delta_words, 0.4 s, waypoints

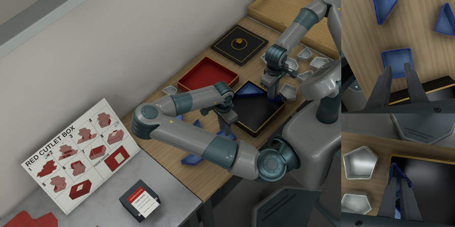R 236 1468 1123, 0 100 0, -73 0 -69, 9. L 11 1470 961, 0 100 0, -54 0 84, 26. Base. Camera 2419, -12 80 59, 99 15 0

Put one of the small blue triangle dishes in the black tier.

R left 2 down 26 away 1 cw 1 open 4 L down 29 B500500500
